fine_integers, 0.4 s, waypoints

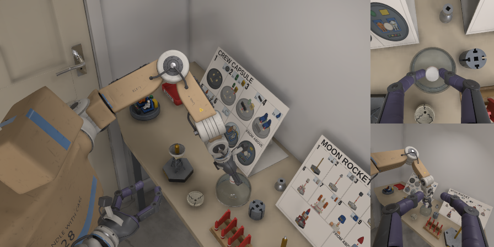R 299 30 482, 28 96 -7, 94 -26 20, 32, tips 0 -25 146, 0 24 147. L 452 424 92, 26 22 -94, 65 -76 0, 22, tips 0 19 145, 0 -19 145. Base. Camera 562 -607 1362, -18 69 -70, 97 24 -2
29894,3011,48186,-13927,-12844,-15145,3175,0,-2458,14624,0,2377,14659,45204,42393,9222,-27975,-10296,-4896,2176,0,1916,14520,0,-1920,14537,0,0,0

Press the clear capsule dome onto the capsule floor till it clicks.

29879,3013,48193,-13916,-12842,-15161,3229,0,-2468,14622,0,2428,14623,45204,42393,12822,-27973,-10308,-4970,738,0,338,13912,0,251,13590,-10,0,0
